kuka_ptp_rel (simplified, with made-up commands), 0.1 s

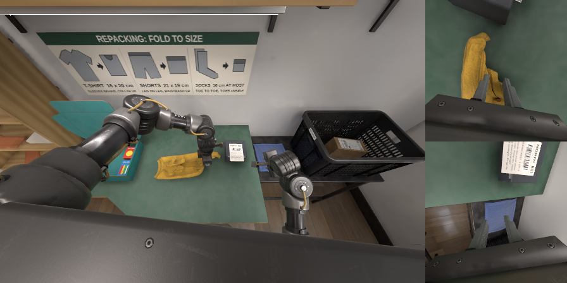R joints 0 0 0 123 -31 -96 -80, 466 -225 140, 47 -4 -88, 83 36 42, 35. L joints 74 6 -114 78 -61 -14 85, 494 76 49, 5 1 -100, -98 -20 -5, 29. Torso joints 882. Base. Head 6 54. Camera 123 7 768, 58 6 -81, 10 -99 0

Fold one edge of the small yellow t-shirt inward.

L: PTP_REL {A1 -0.71, A2 -0.19, A3 -0.25, A4 -1.05, A5 0.63, A6 -0.11, A7 -0.76}
